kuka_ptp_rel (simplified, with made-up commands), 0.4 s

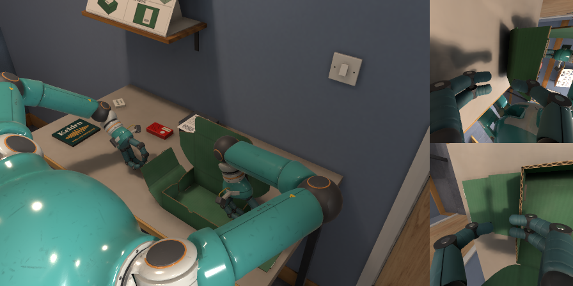R joints 107 49 -85 104 84 -96 -11, 471 -141 64, 1 -32 -95, 0 95 -32, 24, tips 0 -21 129, 12 20 130, -12 20 131. L joints 84 90 -90 94 -16 54 -110, 461 261 66, 0 -83 -56, -1 -56 83, 30, tips 0 24 129, 12 -23 131, -12 -23 130. Torso joints 405. Base. Camera -147 -479 871, 64 47 -61, 60 -80 2

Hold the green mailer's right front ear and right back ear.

R: GRIP(28.3)
R: SET_index({index_x 0.0, index_y 0.5, index_z 1.4})
L: PTP_REL {A1 -0.34, A2 -0.68, A3 0.06, A4 0.72, A5 -0.22, A6 -1.42, A7 0.17}
L: GRIP(29.6)
